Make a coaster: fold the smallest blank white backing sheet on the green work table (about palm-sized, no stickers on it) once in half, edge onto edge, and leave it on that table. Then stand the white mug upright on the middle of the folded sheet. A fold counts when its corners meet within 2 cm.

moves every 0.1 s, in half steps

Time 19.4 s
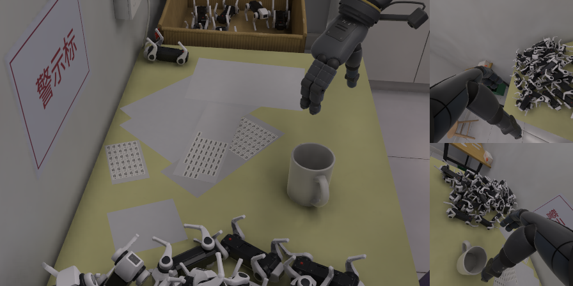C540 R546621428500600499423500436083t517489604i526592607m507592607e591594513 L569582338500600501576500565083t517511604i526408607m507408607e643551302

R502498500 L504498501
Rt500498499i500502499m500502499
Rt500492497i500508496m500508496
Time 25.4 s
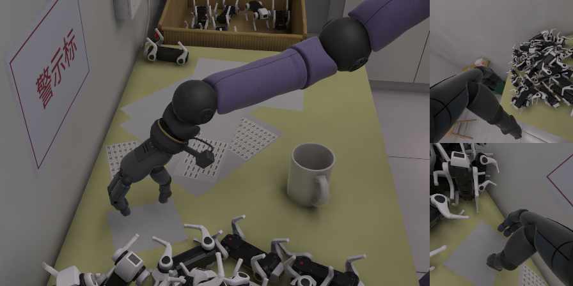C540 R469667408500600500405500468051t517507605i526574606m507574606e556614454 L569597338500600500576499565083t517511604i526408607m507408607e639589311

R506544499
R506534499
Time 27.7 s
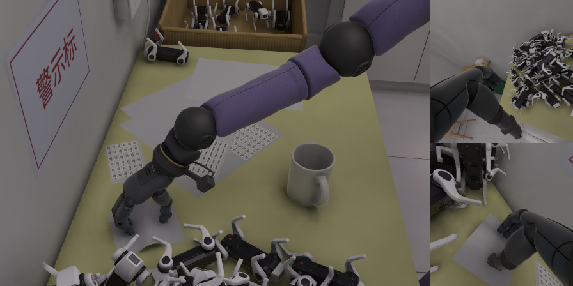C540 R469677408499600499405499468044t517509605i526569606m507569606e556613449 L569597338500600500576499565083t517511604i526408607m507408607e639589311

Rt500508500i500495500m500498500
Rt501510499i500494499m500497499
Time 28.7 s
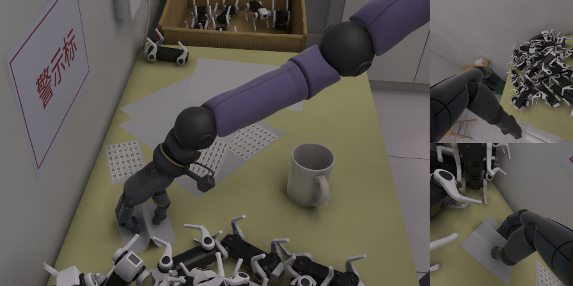C540 R469677408500600500405500468022t517523605i526560606m507560606e556613449 L569597338500600500576499565083t517511604i526408607m507408607e639589311

Rm500498500
Rt500501501i500497500
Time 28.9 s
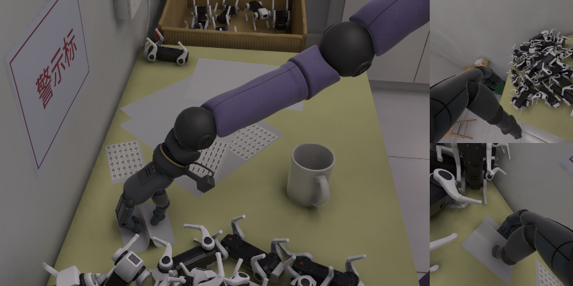C540 R469678408499600500405499468016t517526604i526557605m507557605e556613449 L569597338500600500576499565083t517511604i526408607m507408607e639589311

Rt500499501m500500501
hold
R506500503502500498500t500500501i500498500m500500501
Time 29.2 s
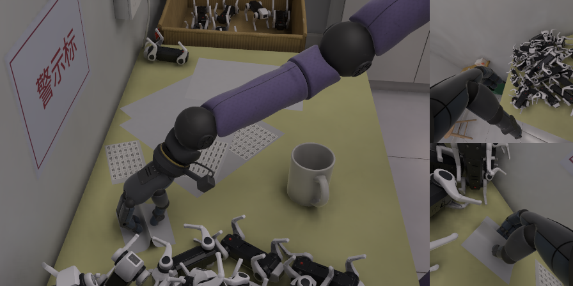C540 R469677408500600500405500468015t517526604i526557606m507557606e556613449 L569597338500600500576499565083t517511604i526408607m507408607e639589311

R506498503m500499500
R504496503t500501500i500497500
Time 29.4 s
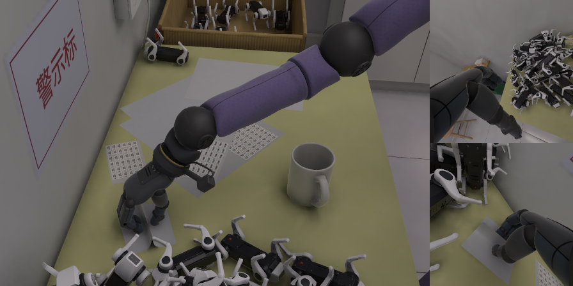C540 R469677408500600500405500468014t517526605i526556606m507556606e556613449 L569597338500600500576499565083t517511604i526408607m507408607e639589311

R504492503t500502500i500497500m500499501
R503488504
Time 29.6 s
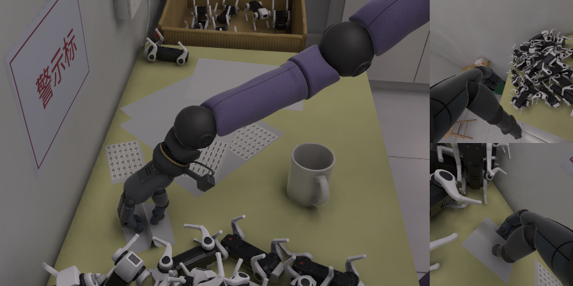C540 R470677408500600501405501468012t517527605i526555606m507555606e556613450 L569597338500600500576499565083t517511604i526408607m507408607e639589311

R501484506m500499500
R501480506t500502499i500497499m500498500
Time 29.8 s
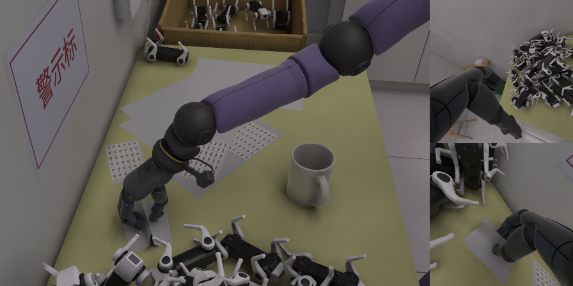C540 R469675409500600501405501468011t517528605i526554606m507554606e556614451 L569597338500600500576499565083t517511604i526408607m507408607e639589311

R501476508i500497499
R499470510
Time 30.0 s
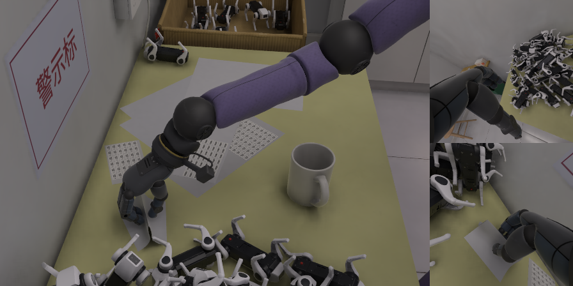C540 R469673410500600501405501468008t518529604i526553606m507553606e556614452 L569597338500600500576499565083t517511604i526408607m507408607e639589311

R498466512
R499462510
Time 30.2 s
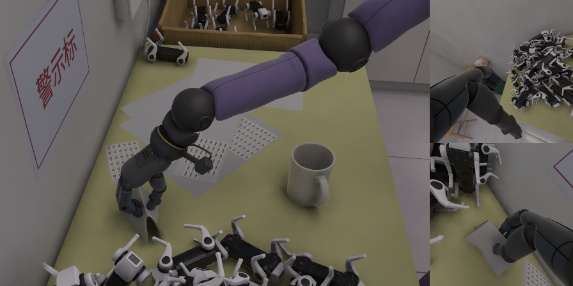C540 R469670411500600501405501468007t518529604i526552606m507552606e556614454 L569597338500600500576499565083t517511604i526408607m507408607e639589311

R499462508
R499462508
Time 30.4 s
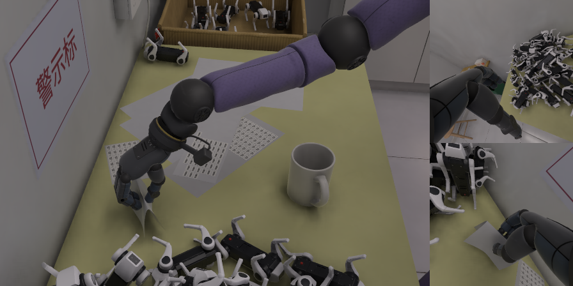C540 R468666412500600501405501468007t518529604i526552606m507552606e556614456 L569597338500600500576499565083t517511604i526408607m507408607e639589311

R501470504
Rt500501500
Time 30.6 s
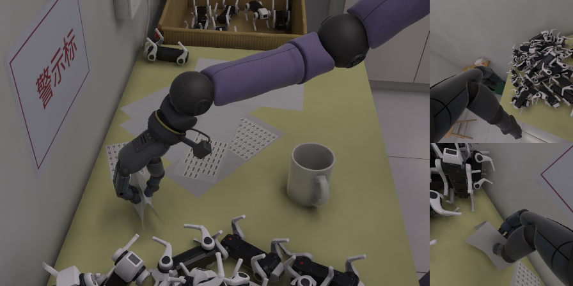C540 R468663412500600501405501468007t518530604i526552606m507552606e556613457 L569597338500600500576499565083t517511604i526408607m507408607e639589311

R504494501
hold
hold
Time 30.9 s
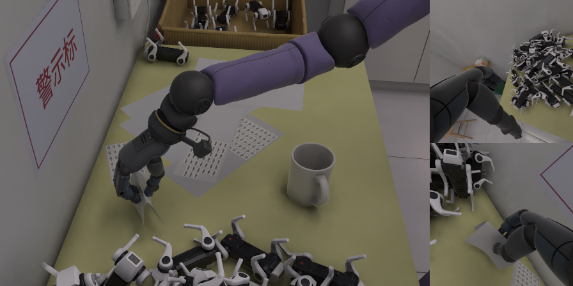C540 R468663412501600501405501468006t518530604i526552606m507552606e556613457 L569597338500600500576499565083t517511604i526408607m507408607e639589311

R512476504502498498500
R523456507505496495500
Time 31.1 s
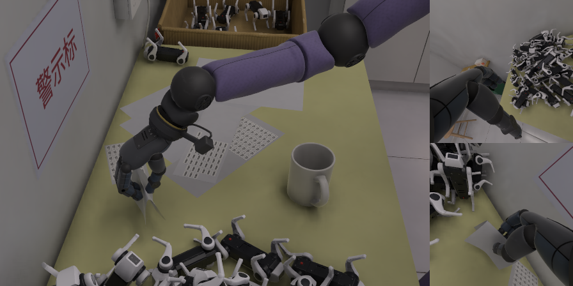C540 R469660413501600502406502467006t518530604i526552606m507552606e556614458 L569597338500600500576499565083t517511604i526408607m507408607e639589311

R541448513508492485500
R554450517513488478500
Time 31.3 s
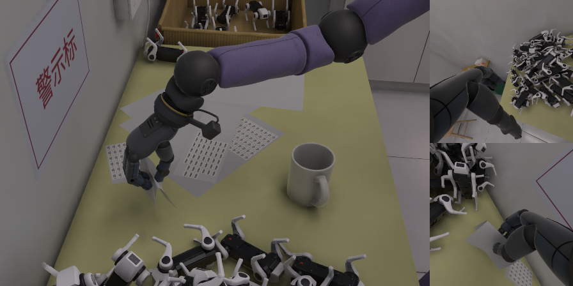C540 R474655414508600505407509464006t518530604i526552606m507552606e556614461 L569597338500600500576499565083t517511604i526408607m507408607e639589311

R562460520516484474500i500498499
R566474521516482472500
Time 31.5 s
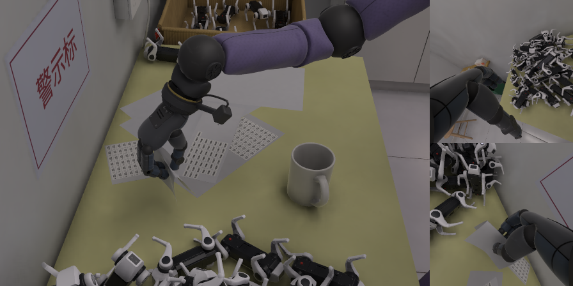C540 R481651417517598512411521459006t518530604i526552606m507552606e556613464 L569597338500600500576499565083t517511604i526408607m507408607e639589311

R566486521518482470500
R564496521518484470500
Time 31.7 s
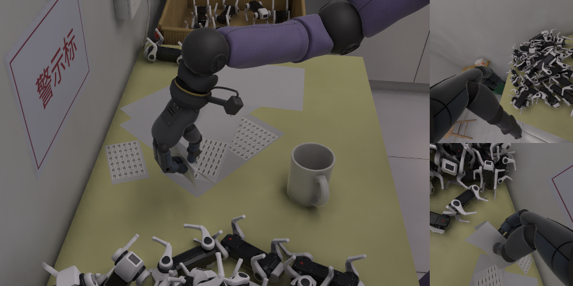C540 R489651420527594521417533455006t518530604i526552606m507552606e556612466 L569597338500600500576499565083t517511604i526408607m507408607e639589311

R564502521516484470500i500499500
R564506521516484470500
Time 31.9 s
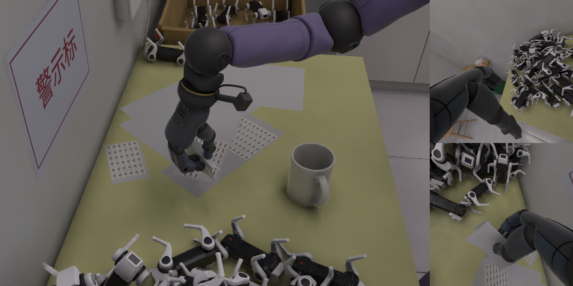C540 R494651421533591526423542453006t518530604i526552606m507552606e556612468 L569597338500600500576499565083t517511604i526408607m507408607e639589311

R566512521518484472500
R566520521518482472500
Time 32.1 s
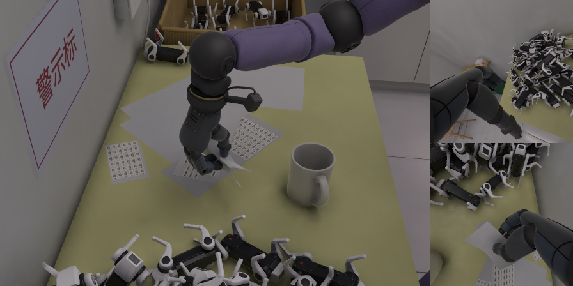C540 R501653424541585534431553452006t518530604i526552606m507552606e556612468 L569597338500600500576499565083t517511604i526408607m507408607e639589311

R564532521516484474500m500499500
R558542518513486476500
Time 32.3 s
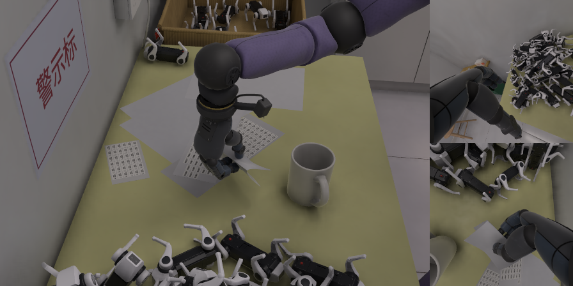C540 R510657427548576544442565451006t518530604i526551606m507551606e557613469 L569597338500600500576499565083t517511604i526408607m507408607e639589311

R545546514510490483500
R529544510505494491500t499501500i500499499
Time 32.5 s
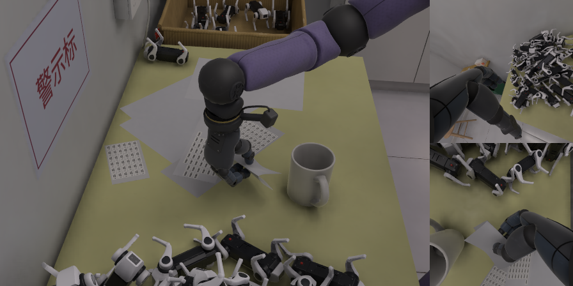C540 R513661428550572547447569451005t518530604i526551606m507551606e559615469 L569597338500600500576499565083t517511604i526408607m507408607e639589311

R514538502503498496500
R501530496
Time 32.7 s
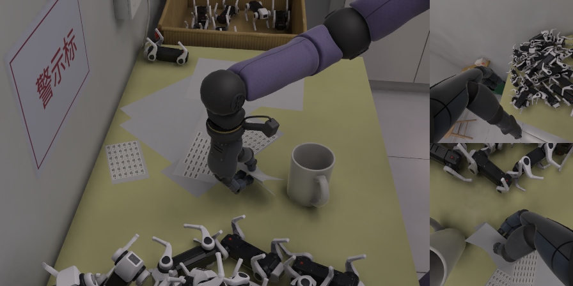C540 R514667428551571549449571451004t517531604i526551605m507551605e560616468 L569597338500600500576499565083t517511604i526408607m507408607e639589311

R491524489t500501500i500499500
R486520484
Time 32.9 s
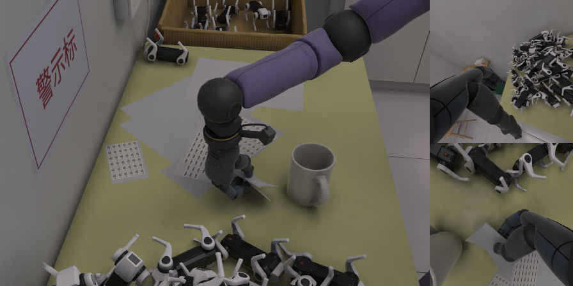C540 R513670427551571549448571452004t517531604i526551605m507551605e559616466 L569597338500600500576499565083t517511604i526408607m507408607e639589311

R484518482
R482516484i500499500
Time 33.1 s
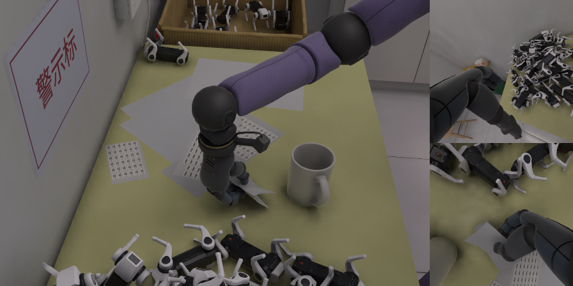C540 R511672425551571549448571452003t517532604i526551606m507551606e558615463 L569597338500600500576499565083t517511604i526408607m507408607e639589311

R484514484
R488512484
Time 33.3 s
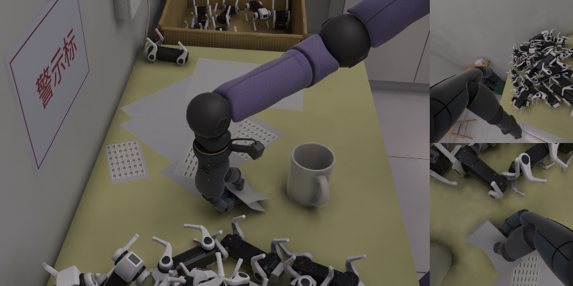C540 R509673424551571549448571452003t517532604i526550606m507550606e557615459 L569597338500600500576499565083t517511604i526408607m507408607e639589311

R493508491
R497504496
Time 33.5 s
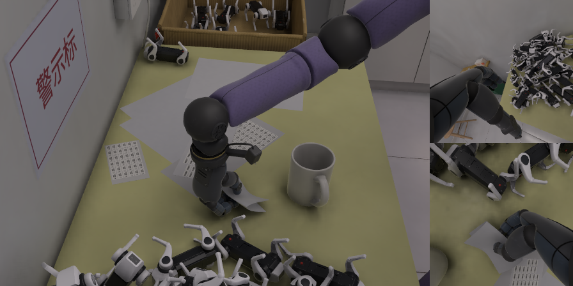C540 R508675423551571549448571452003t517532604i526550606m507550606e556614457 L569597338500600500576499565083t517511604i526408607m507408607e639589311

R498500498493500507500
R502496498486500516500
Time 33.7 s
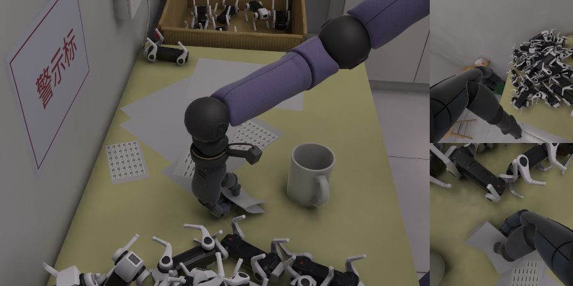C540 R507675422548574546446567449003t517532604i526550606m507550606e557614457 L569597338500600500576499565083t517511604i526408607m507408607e639589311

R504494501481500520500t500499501
R502494500481500520500t500496501i500503500m500503500
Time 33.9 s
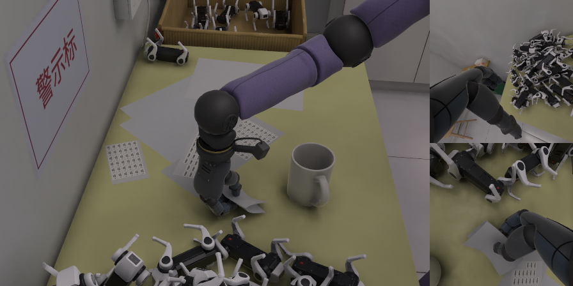C540 R507675422542581541441559444004t517531605i526550606m507550606e559617463 L569597338500600500576499565083t517511604i526408607m507408607e639589311

R500494500479500521500t500494501i500505501m500505501
R502494498477500523500t500494501i500505501m500505501
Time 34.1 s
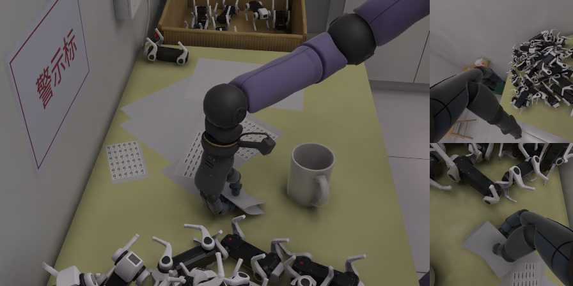C540 R507675422535587534437549440011t517527605i526554606m507554606e562618468 L569597338500600500576499565083t517511604i526408607m507408607e639589311

R504494499481500522500
R502496500484500518500t500496500i500503500m500503500
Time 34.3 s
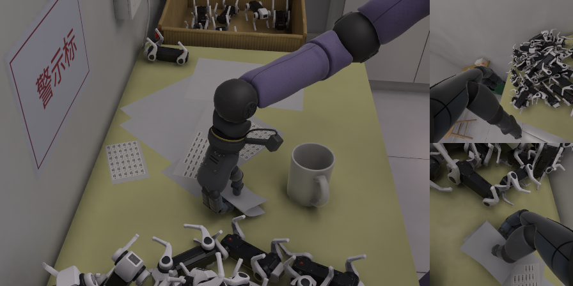C540 R507675421528592527433539437015t517525606i526556607m507556607e566620472 L569597338500600500576499565083t517511604i526408607m507408607e639589311

R502498500486500514500t500498500
R502498500486500514500t500497500i500502500m500502500
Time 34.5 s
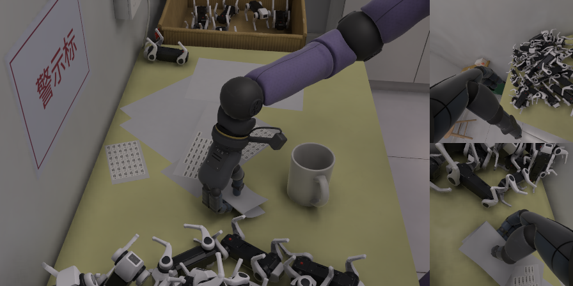C540 R506675421523595522431532435018t517524605i526557606m507557606e568621475 L569597338500600500576499565083t517511604i526408607m507408607e639589311

R502498500486500516500
R504498501484500516500t500497500i500502500m500502500
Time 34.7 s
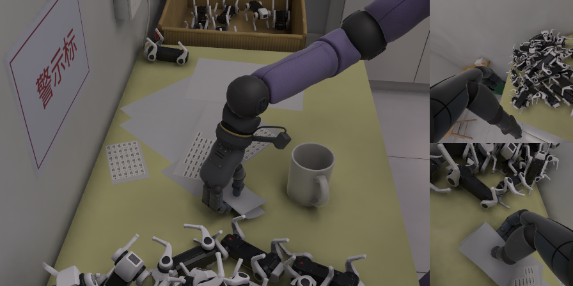C540 R506676421517597517429524433020t517522606i526558607m507558607e571622478 L569597338500600500576499565083t517511604i526408607m507408607e639589311

R504498501484500516500t500498500
R502498500484500518500t500496500i500504500m500504500
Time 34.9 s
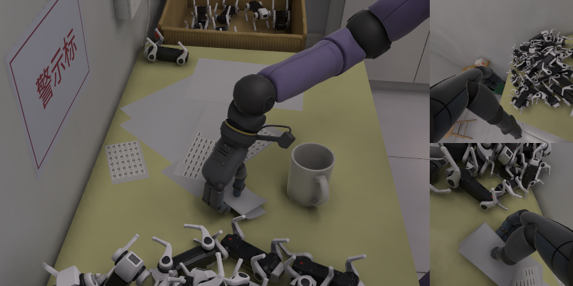C540 R506676421511599511428515432022t517521605i526559607m507559607e574623480 L569597338500600500576499565083t517511604i526408607m507408607e639589311

R502500498481498522500t500497500
R504500501479498523500
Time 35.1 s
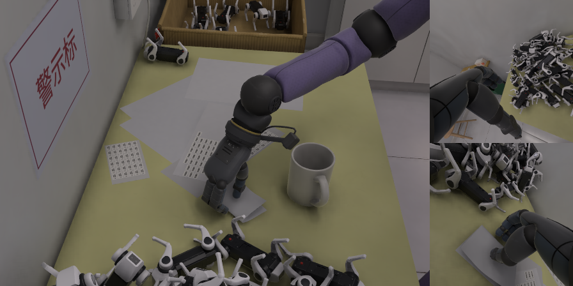C540 R506676421503600503428504431027t517519605i526561607m507561607e577623483 L569597338500600500576499565083t517511604i526408607m507408607e639589311

R504498501486500516500
hold
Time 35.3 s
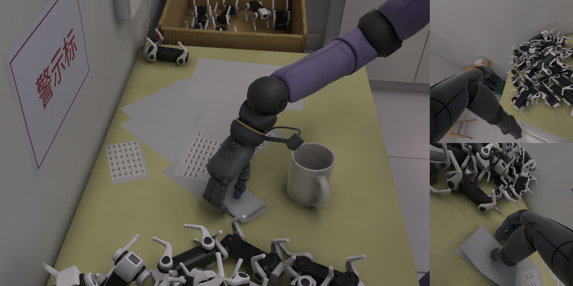C540 R506676421498600499427497431028t516519605i526562607m507562607e581624485 L569597338500600500576499565083t517511604i526408607m507408607e639589311

hold
R502498500500500500500
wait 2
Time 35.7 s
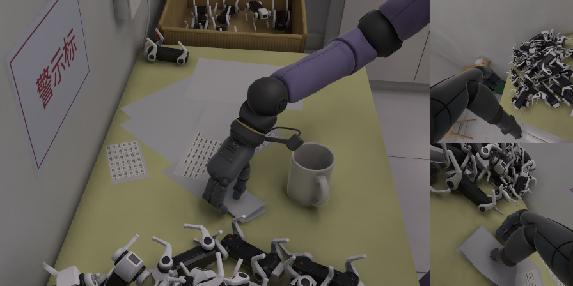C540 R506676421498600499427497431028t516519605i526562607m507562607e581624485 L569597338500600500576499565083t517511604i526408607m507408607e639589311

R502498500498500500500
R502502500
